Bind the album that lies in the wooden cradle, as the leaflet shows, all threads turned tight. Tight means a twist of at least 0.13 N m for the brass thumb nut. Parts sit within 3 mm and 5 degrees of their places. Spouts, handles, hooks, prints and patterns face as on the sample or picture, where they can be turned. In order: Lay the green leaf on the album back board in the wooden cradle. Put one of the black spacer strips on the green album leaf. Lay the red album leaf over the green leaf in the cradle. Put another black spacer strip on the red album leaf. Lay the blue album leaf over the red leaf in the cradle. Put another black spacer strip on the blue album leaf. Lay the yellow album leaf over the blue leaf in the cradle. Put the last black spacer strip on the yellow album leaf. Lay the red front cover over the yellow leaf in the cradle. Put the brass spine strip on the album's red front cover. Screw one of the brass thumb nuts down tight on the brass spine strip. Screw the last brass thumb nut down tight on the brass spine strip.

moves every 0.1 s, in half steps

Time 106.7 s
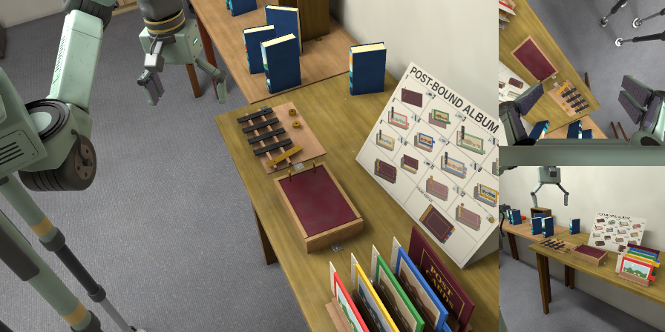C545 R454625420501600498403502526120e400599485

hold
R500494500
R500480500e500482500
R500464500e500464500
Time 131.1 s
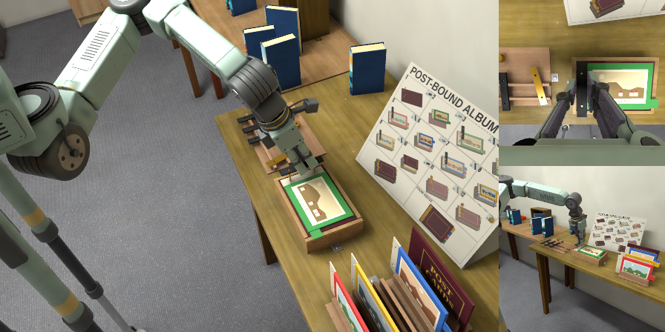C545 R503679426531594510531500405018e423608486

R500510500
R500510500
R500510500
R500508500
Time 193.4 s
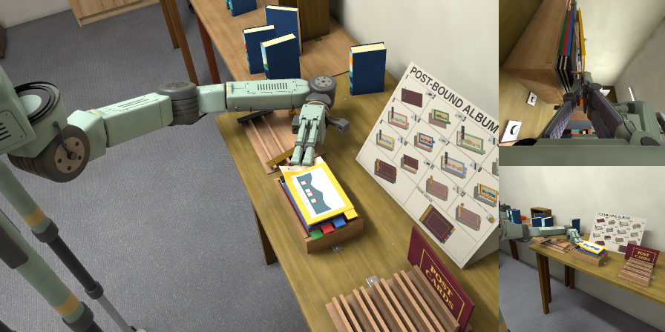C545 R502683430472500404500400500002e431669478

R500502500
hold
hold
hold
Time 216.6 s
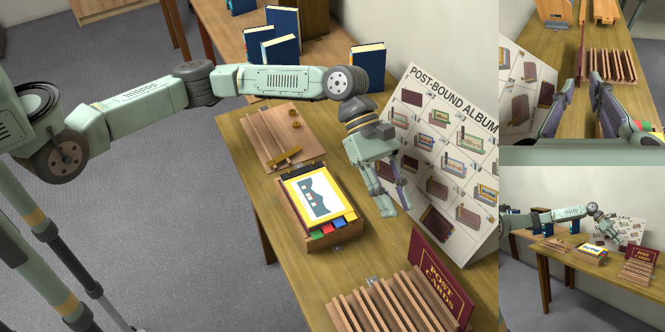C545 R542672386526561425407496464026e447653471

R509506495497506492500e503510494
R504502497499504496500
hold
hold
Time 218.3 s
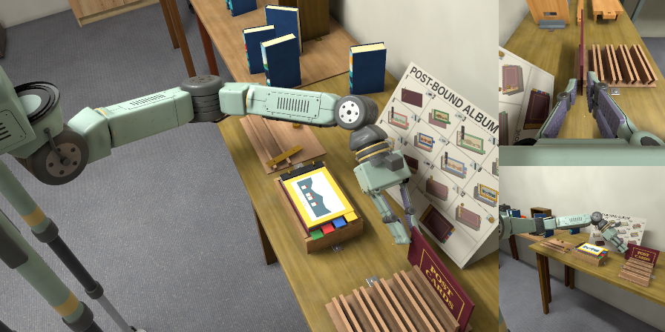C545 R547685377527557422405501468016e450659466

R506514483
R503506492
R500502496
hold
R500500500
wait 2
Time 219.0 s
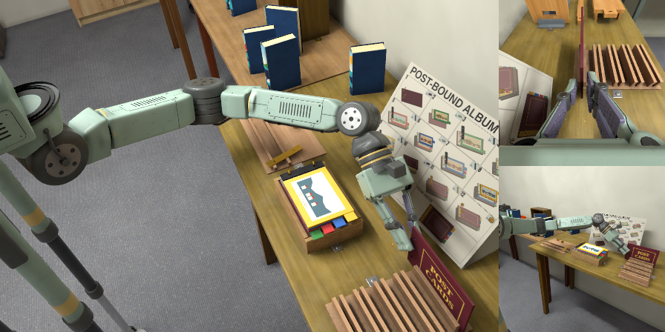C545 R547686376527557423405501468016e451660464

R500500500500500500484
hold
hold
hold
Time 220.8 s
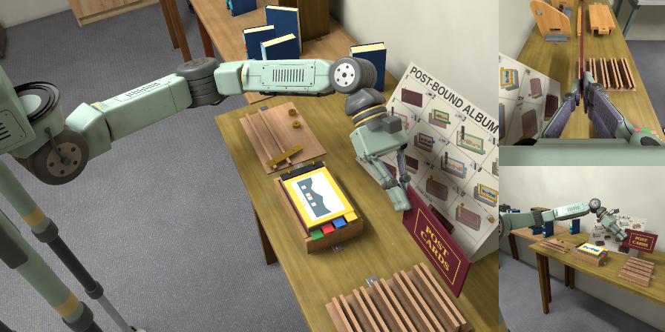C545 R545666382525558422405499469004e450650469

R477448558494500513500
R474464559492500519500
R473484555491500527500
R470492551488500533500
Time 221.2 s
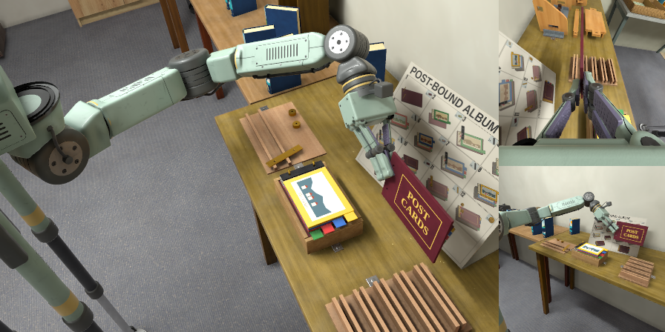C545 R539657396516556419407482469004e446646474

R468498544488500535500
R467504542487500537500
R465508540487502537500
R465508538488502535500
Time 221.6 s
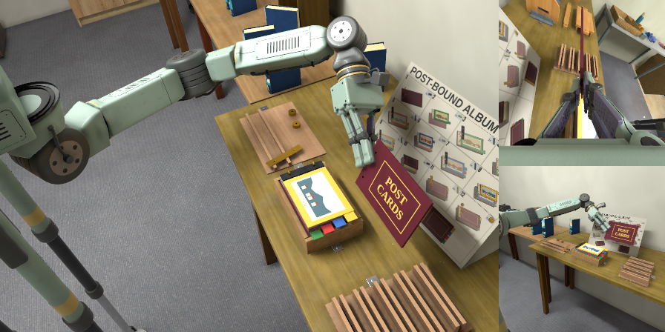C545 R531658405501551414415455472004e444647475

R465510538487500537500
R463512538487500537500
R463512538487500537500
R463512538487500537500
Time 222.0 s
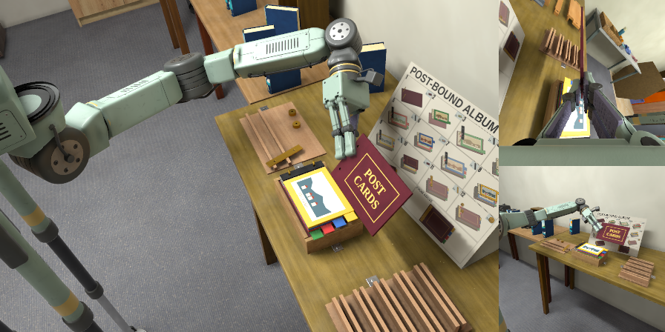C545 R524660413489542410430432477004e442650477

R463514536487500537500
R462516534488502535500
R464518534488502535500
R464518534487500537500
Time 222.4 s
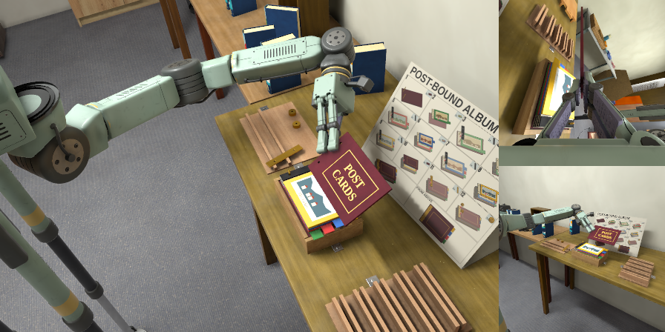C545 R516664421480529407451414484004e439654478

R464520532487500537500
R464522532487500537500
R464526532487502537500
R466528530488502535500
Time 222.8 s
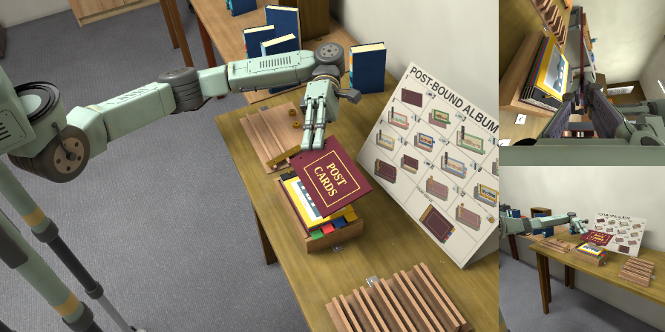C545 R508669427473514405476403492004e434660479

R471530527490500533500
R473532525490500529500
R477532519491500523500
R482528514494500517500
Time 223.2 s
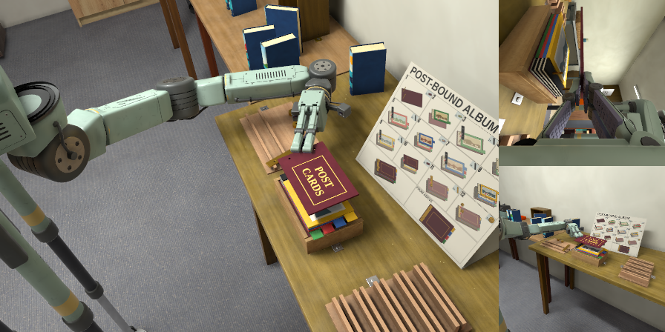C545 R503675432472503404494400498004e431666479

R489522509497500512500
R495514505497502506500
R498508502
hold
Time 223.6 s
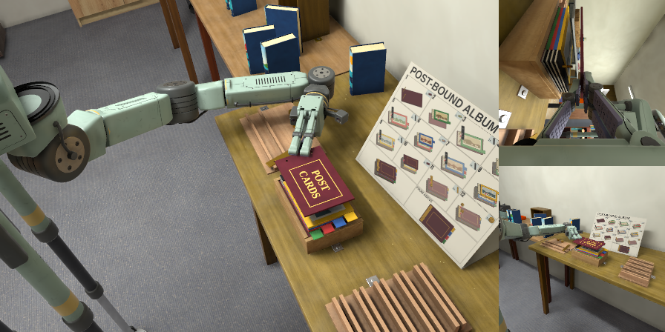C545 R501679433471500404500400500004e430668479

hold
hold
hold
R500502500506498503500
R500504500510498503500
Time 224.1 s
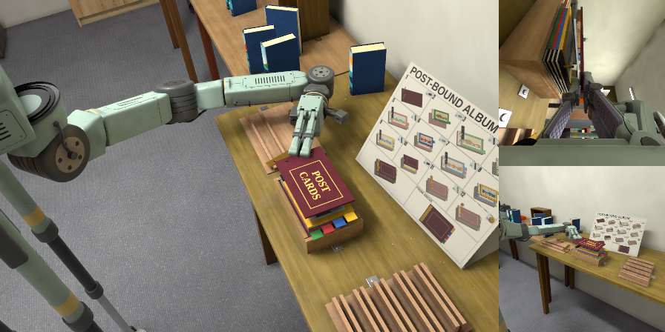C545 R502679433472501404500400499004e430668479

R498506500512500503500
R498508500512500503500
R500508500
R500506500
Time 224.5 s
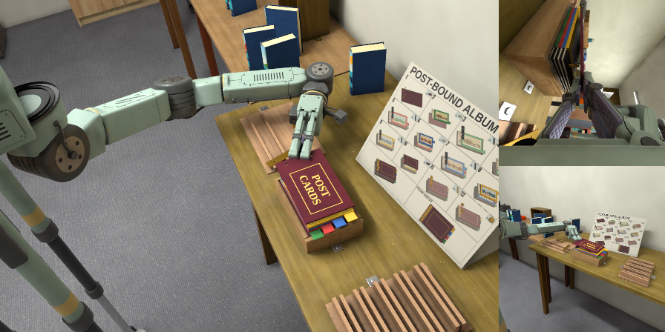C545 R501680433472508404503400491004e429666480

R500504500500500500500
R500502500
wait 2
R500500500502500500510
R500498500502500500505
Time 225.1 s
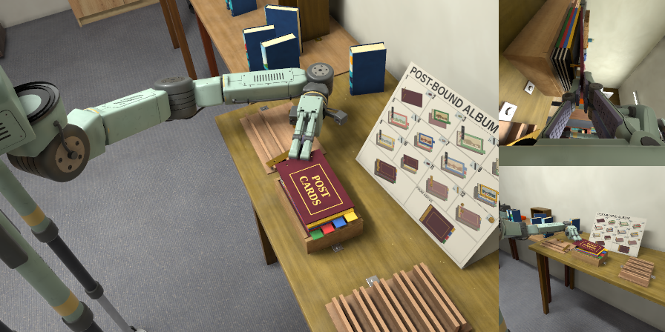C545 R501681433472508404503400491004e429666480

hold
hold
R500500504
R497498508
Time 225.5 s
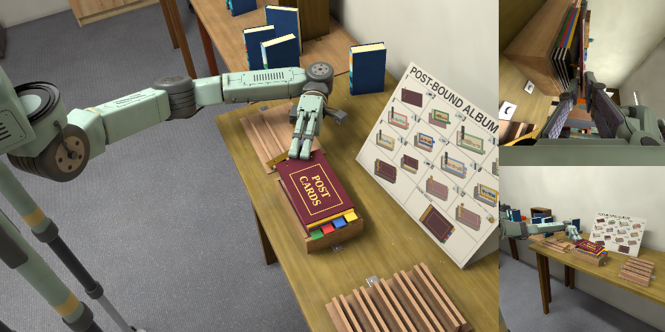C545 R501681433472509404503401490011e429666480

R497498510
R497498512
R497500508
hold
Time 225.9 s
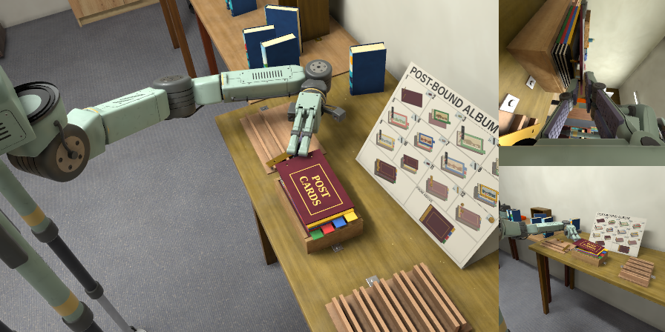C545 R501680435472509404503401490011e429666481

R500500500
hold
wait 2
R500500500500500500489
hold
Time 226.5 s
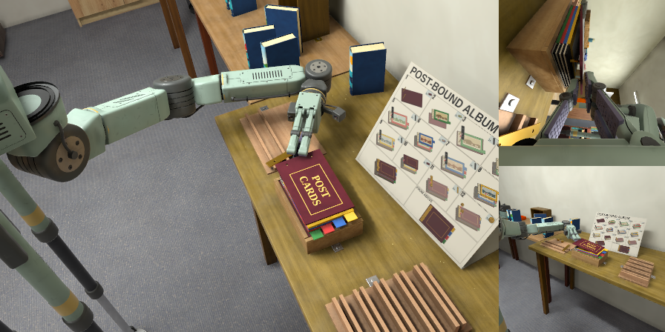C545 R501680435472509404503401490010e429666481

hold
hold
hold
hold
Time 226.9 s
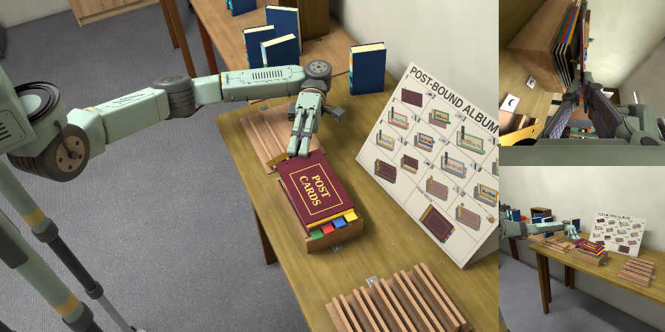C545 R501680435472509404503401490004e429666481

R500500498498500500500
R501498494
R503498488496500500500e504498499
R506498487494500497500
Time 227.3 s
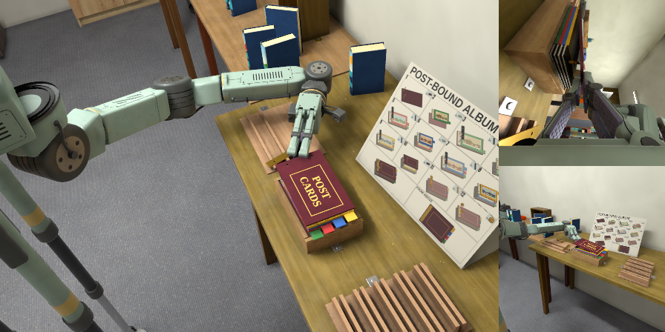C545 R501680434472507404503400492003e429666481

R505500489494500497500
R503504494
R500506498
R498506500
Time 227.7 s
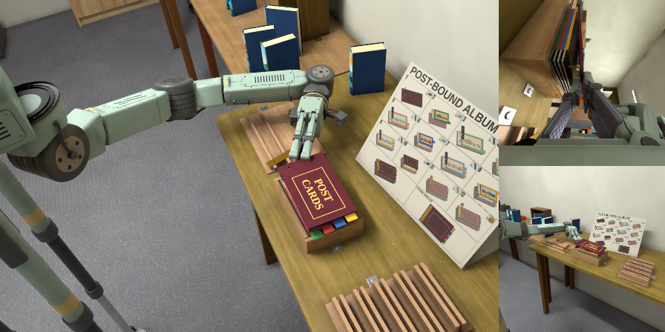C545 R502680433472505404502400494003e430667480

R500506500
R500506500
R500504500
R500504500
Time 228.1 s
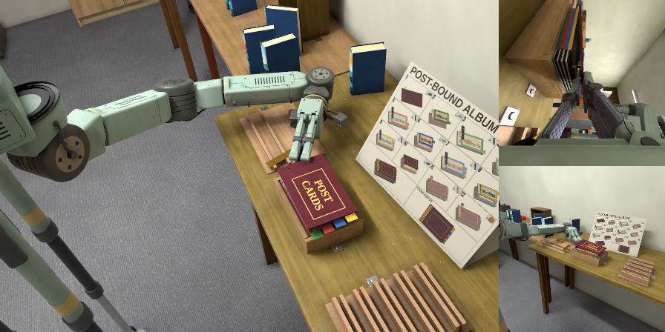C545 R501682433472505404501400494004e430667479

R500504500
hold
hold
hold
R500500500500500502510
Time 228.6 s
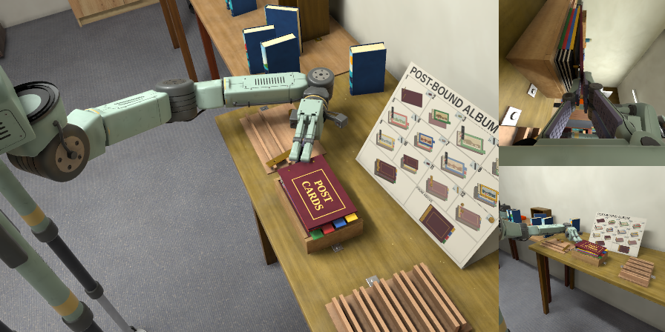C545 R501682433472505404501400494004e430667479

R500500500500500500503
R500500500500500500500
R498500502
R497498506
